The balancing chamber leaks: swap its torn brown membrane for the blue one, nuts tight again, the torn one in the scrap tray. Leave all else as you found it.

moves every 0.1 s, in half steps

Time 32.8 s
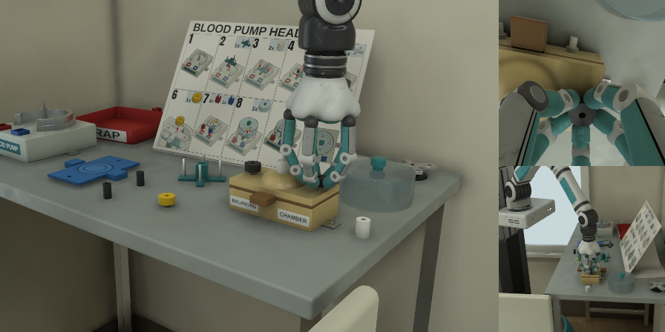C517 R525564449500600500527500404019t500482646i517494646m510514647r489514646l483495646e453432430

R498496499500398500500t500519488
R498496499500396500500
R498496499500396500500
R498496499500396500500
R498496499500396500500
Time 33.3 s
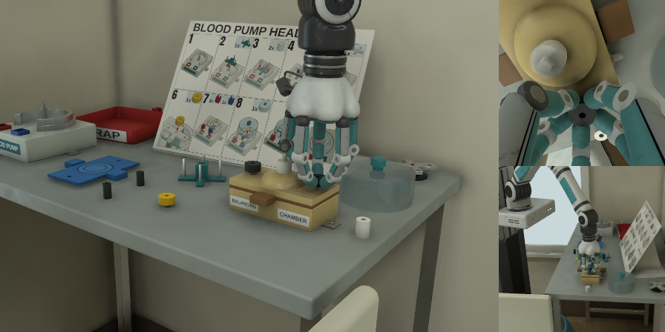C517 R525564449500600500595500469019t500483646i517494646m510514647r489514646l484496646e453432431

R498496499500396500500
R498496499500396500500
R497496501500396500500r520479481l527507481
R497496501500396500500
R497496501498396499500
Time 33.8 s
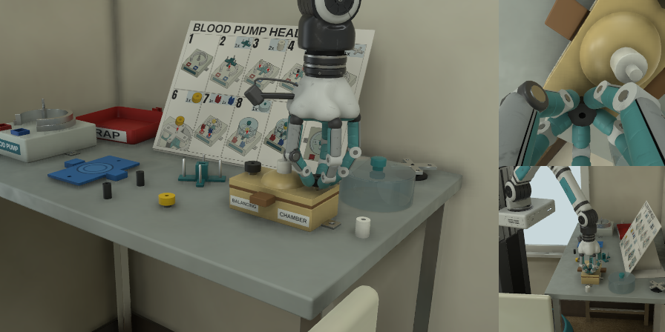C517 R525564448500600500578500562019t500483646i517494646m510514647r489514646l484495646e453432430

R497496501498396499500
R497496501500396500500
R498496499500398500500i474512481l528506481
R497496501500398500500
R497496501498396499500
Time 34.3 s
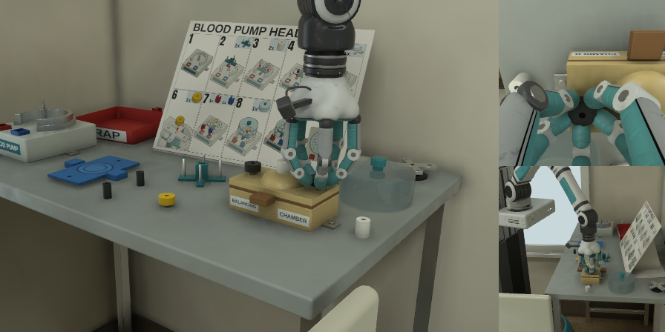C517 R526564449500600500492500600019t500482646i517494646m510514646r489514646l484495646e453431430

R497496501498396499500
R497496501500396500500
R498496499500396500500
R497496498500396500500
R497496498500396500500
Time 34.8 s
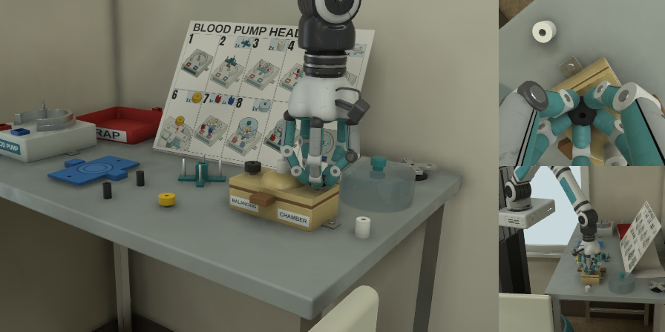C517 R526564449500600500412500548019t500482646i517494646m510514646r489514646l484495646e453432430

R498496499500398500500t500518490i476511484m484477482r518480483l525506483
R498496499500428500500t500508496i488506494m492489493r509491494l512503494
R498496499501468498500t500499500i499500500m500499500r500499500l500500501
Ri501500500m500501500r500501500l499500500
Rt500500499m500500499r500500499
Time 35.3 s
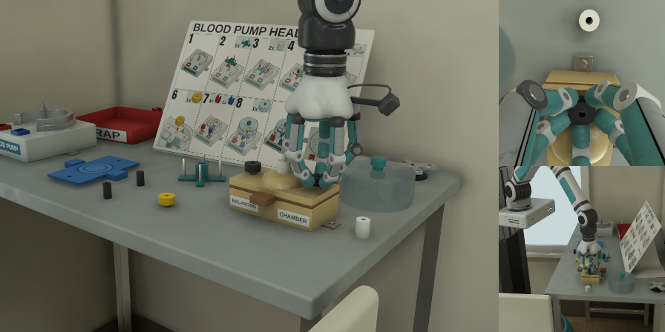C517 R525564449500600501400500497023t500480647i519493647m511516647r488515647l482495648e453431430

R498498499t500500499i500500499m500500499r500500499l500500499
Rt500499499i501500499m501501499r500501499l499500499
Rt500495500i505499499m504504499r498504499l495498499
Rt500495500i505499499m504505499r497505499l494498499
Ri504499500m503503500r498503500l496498500
R498498499498512499500m501501501
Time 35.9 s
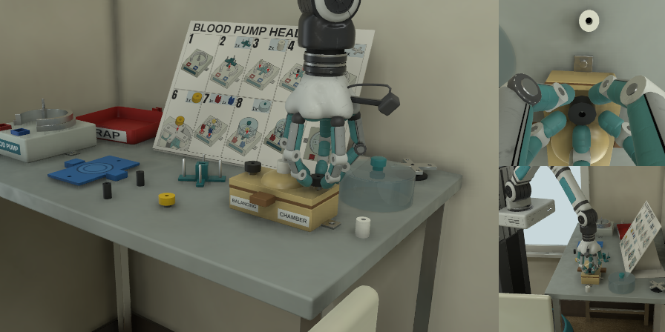C517 R526564449500600501400500497033t500475646i523492646m515520646r486518645l477493646e453431430

R497494501498528499500i500500501r499502502
R497494501500554500500t500500501r498502502
R498496499500582500500r498502502
R498498499500596500500r500501500
R498498499500600500500r501500500
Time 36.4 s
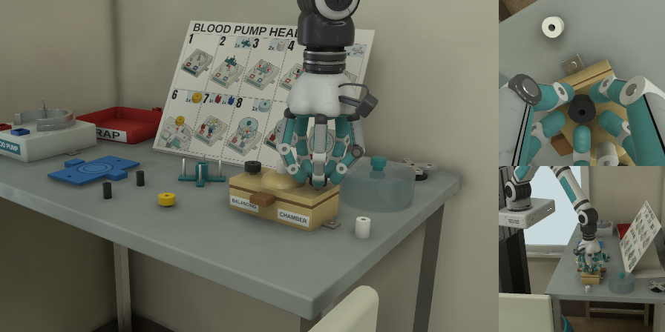C517 R525563449500600500415500553035t500475647i524492647m515520647r485521647l476492646e453431431

R498500499502602501500
R498500499502602501500
R498498499500602500500
R498498499500602500500
R498498499500600500500
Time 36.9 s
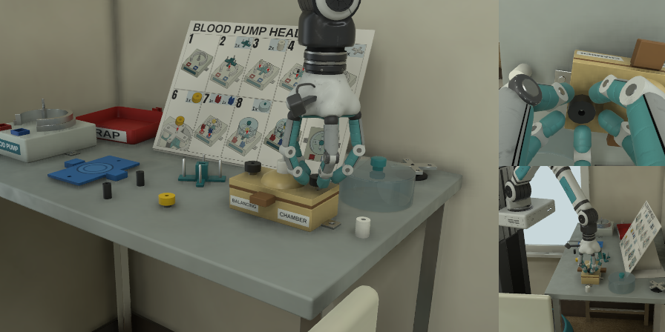C517 R525563449500600500496500600034t500475647i524492647m515519647r486521647l476492646e453431430

R498498499500600500500
R498498499500602500500
R498498499500602500500
R498498499500602500500
R498498499501602498500
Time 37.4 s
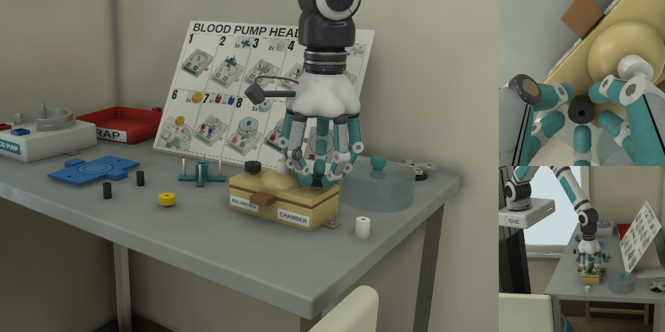C517 R525563449499600500580501560034t500475647i523492647m515520647r486521647l476492646e453431430

R498498499501600498500
R498498499500600500500
R498498499500602500500
R498498499500602500500
R498498499502602501500
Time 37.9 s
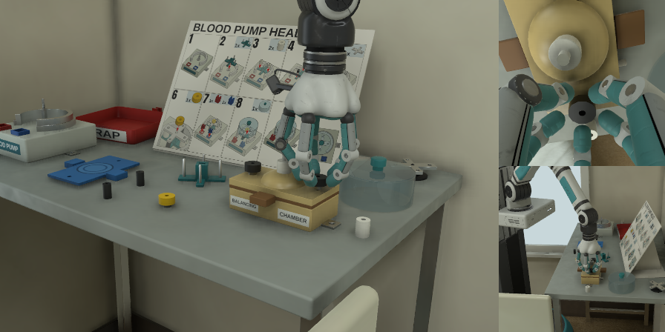C517 R525563449500600500598500478034t500475647i523492647m515520647r486521647l476492646e453431431

R498498499503600499500
R498498499501600498500
R498498499500602500500
R498498499500602500500
R498500499500602500500
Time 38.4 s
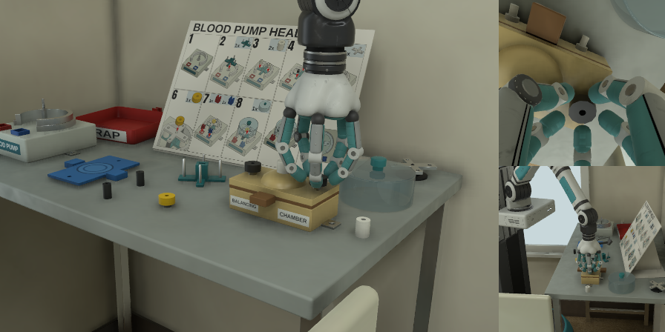C517 R525563449500600500529500404034t500475647i523492647m515520647r486521647l476492646e453431430

R498498499500600500500
R498498499500600500500
R498498499500602500500
R498500499500590500500
R498502499501564498500
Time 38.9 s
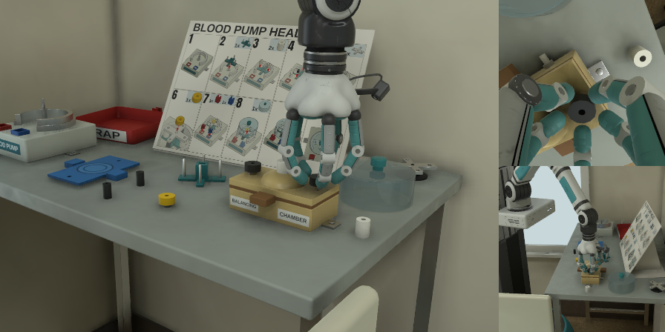C517 R525563449500600500447500416034t500475647i523492647m515520647r486521647l477493646e453431430

R498504499501536498500t500504500i497501500m498497500r502496500l502501501
R498502499500514500500t500506500i495502500m497496500r503495500l504501501
Rt500506500i495502500m496496500r503495500
Rt500506500i495502500m496496500r504495500l506502500
Ri499501499m496496499r504495499l506502499
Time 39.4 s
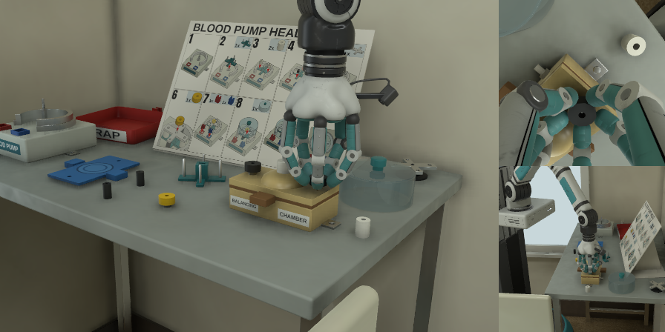C517 R525564449500600500428500430024t500480647i520494647m512516647r488517648l480493647e453431431

Rt500501499m499499499r501499499l506502499
Rt500506497i493502497m496494497r505493496l506502497
R498498499500480500500t500514492i481506490m489485490r511484489l516505490
R498498499500440500500t500518490i476508486m486481486r515480485l521507486
R498498499500408500500i478507487
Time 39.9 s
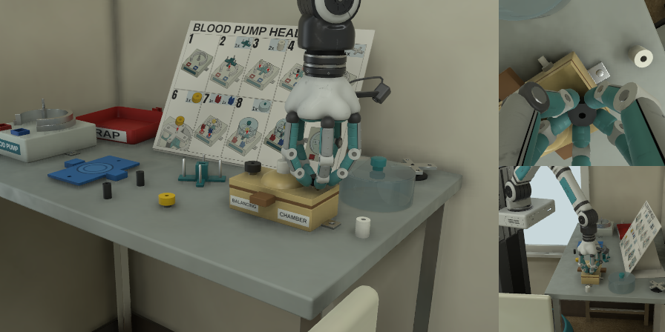C517 R525564449500600500452500412020t500482647i517494646m510515647r489514647l483495646e453431431

R498496499500398500500t500518490i478508486m486480485r516480484l522507486
R498496499500396500500t500519489i475509484m485478483r518478482l524507484
R498496499500396500500t500521487i473510481m483476480r519476479l527508481
R498496499500396500500t500522486i472510480m483475479r520475478l528508480
R498496499500396500500
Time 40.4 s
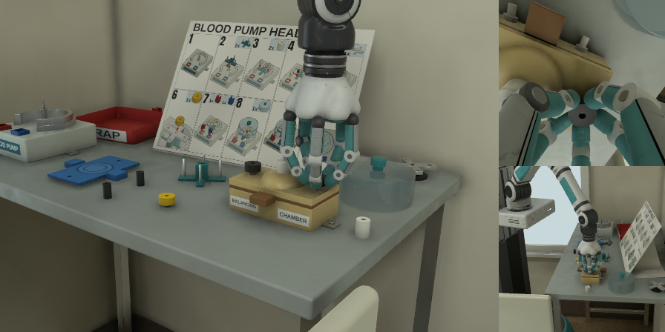C517 R525564449500600500547500412019t500483646i517494646m510515646r489514647l483495646e453432431

R498496499500396500500r520476479
R498496499500396500500
R498496499500396500500
R498496499500396500500
R498496499500396500500
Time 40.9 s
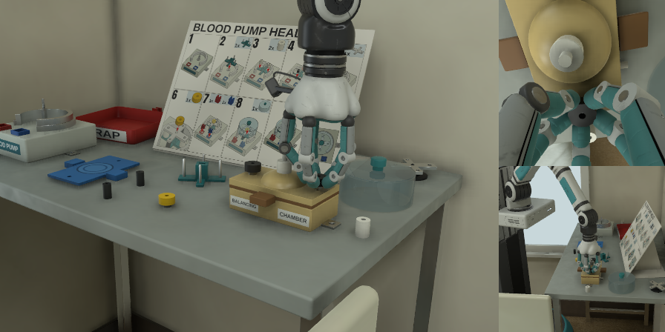C517 R525564449500600500600500491019t500483646i517494646m510515646r489514647l483495646e453431431

R498496499500396500500
R498496499500396500500
R498496499500396500500t500521487i473510481r521476479l528507481
R498496499500396500500
R498496499500396500500
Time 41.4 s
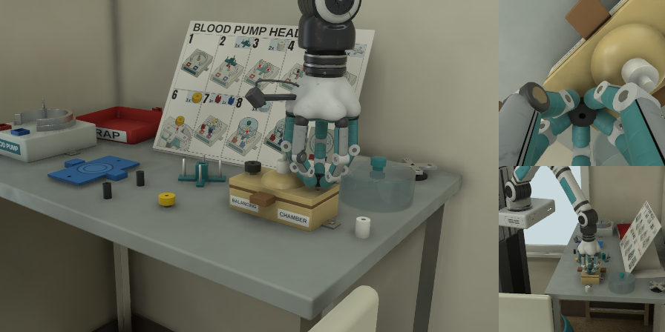C517 R525564448500600500563500578019t500483646i517494646m510515646r489514647l483495646e453431430

R497496501500396500500
R497496501498396499500
R497496501498396499500
R497496501500396500500
R498496499500396500500i473511481r522477479l528507480
